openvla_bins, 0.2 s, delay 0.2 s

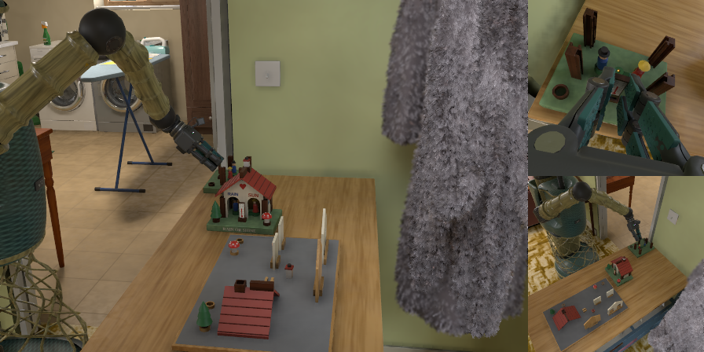R -165 -47 1941, 74 66 11, -15 33 -93, 15. Camera 1469, -2 -94 -33

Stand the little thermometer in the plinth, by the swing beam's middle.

128 131 129 128 127 130 21
